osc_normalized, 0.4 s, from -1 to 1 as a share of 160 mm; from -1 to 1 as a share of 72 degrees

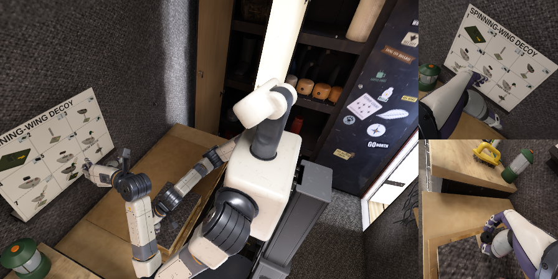R 399 150 850, 0 1 -100, 70 72 1, 29, tips 13 24 124, 24 66 125, 7 70 126, -10 43 56, -22 42 51. L 559 135 1221, 60 -72 -36, -77 -64 -3, 96, tips 15 12 123, 21 -106 124, 4 -106 125, -13 -107 122, -28 -104 102. Base. Camera 16 535 1841, 27 -71 -65, -91 -41 7

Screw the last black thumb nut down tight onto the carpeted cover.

[0.009, -0.059, 0.344, 0.008, -0.024, -0.038, -0.26, 0.011, -0.069, 0.000, -0.004, 0.088, 0.002, 0.000, 0.069, -0.001, 0.001, -0.010, 0.026, 0.003, -0.019, 0.040, 0.000, 0.000, 0.000, 0.000, 0.000, 0.000, -1.00, 0.000, 0.000, 0.000, 0.000, 0.000, 0.000, 0.000, 0.000, 0.000, 0.000, 0.000, 0.000, 0.000, 0.000, 0.000, 0.000, 0.000, 0.000]
